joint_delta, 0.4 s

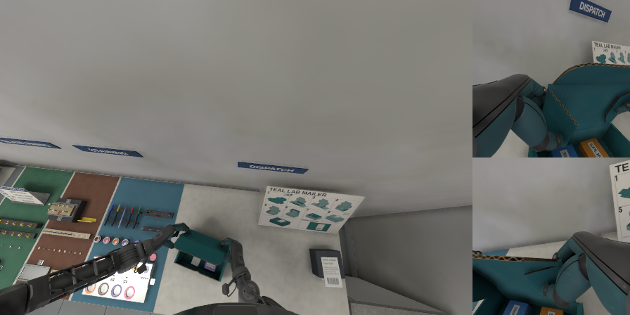R joints -36 18 -54 103 -78 -34 135, 155 68 150, 20 69 -70, 95 -31 -3, 2, tips 15 30 123, 23 47 124, 7 48 123, -10 43 56. L joints -6 73 -71 103 32 28 48, 186 229 147, -15 -69 -71, -94 32 -12, 35, tips 13 -21 124, 24 -71 126, 6 -71 125, -10 -40 66. Torso joints 675. Base. Head 0 66. Camera 220 0 966, 41 0 -91, 0 -100 0

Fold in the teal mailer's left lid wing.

R505494501486494498507498t504531486i496487493m498487492r500499500 L494491507511511483483478t503487497i499508498m500506498r500500497 B500500500
